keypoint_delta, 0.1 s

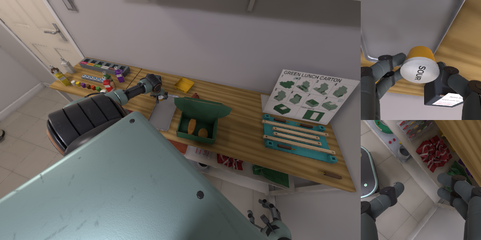R 324 656 -21, 4 80 60, 77 -40 49, 47, tips 0 -33 145, 12 31 147, -12 32 146. L -145 679 643, 0 91 42, -100 -1 2, 39, tips 0 28 146, 12 -28 147, -12 -27 147. Base. Head 46 57. Camera 766, 0 84 55, 100 0 0

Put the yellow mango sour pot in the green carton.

R501500500495502499503498503t500500500i500500500m500500500 L503492442519498508489498505t500493498i500506499m500506499 B500500500
